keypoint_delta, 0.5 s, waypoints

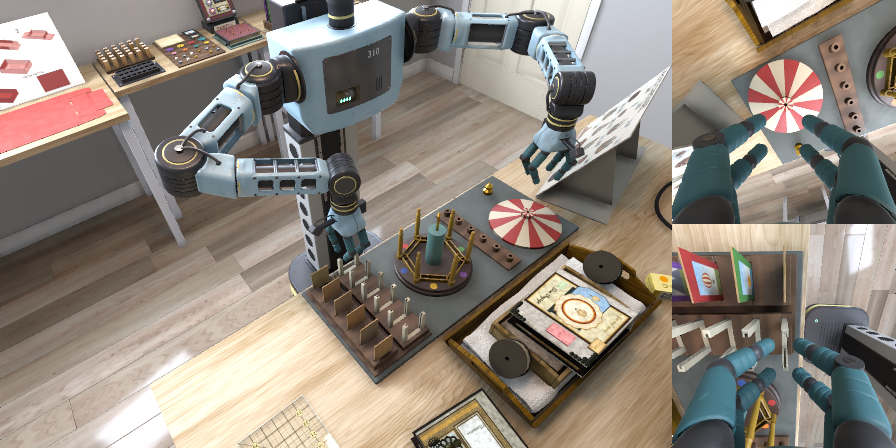R -26 758 671, 0 100 0, -58 0 81, 18, tips 19 -17 131, 19 17 131, -19 17 131, -19 -17 131. L 453 682 816, 0 100 0, -99 0 -17, 36, tips 19 26 131, 19 -26 131, -19 -26 131, -19 26 131. Base. Camera 870, -5 71 70, 100 7 0

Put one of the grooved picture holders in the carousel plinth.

R499520501502501496496501503t500500500i500500500m500500500r500500500 L500500500505500501496500499t500500500i500501500m500500500r500500500 B500500500
